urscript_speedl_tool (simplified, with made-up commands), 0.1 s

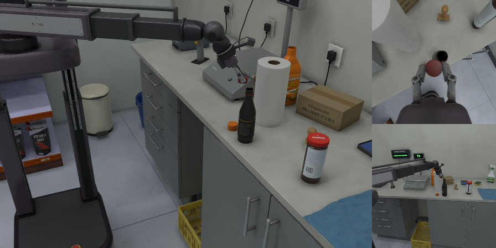R 199 530 1232, 55 84 -2, -4 0 -100, 33. Camera 781, 0 51 86, 100 0 0

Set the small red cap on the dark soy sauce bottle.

speedl(in_tool([0.053, 0.054, 0.046, 0.00, 0.00, 0.00]), a=5)
rq_move(156)
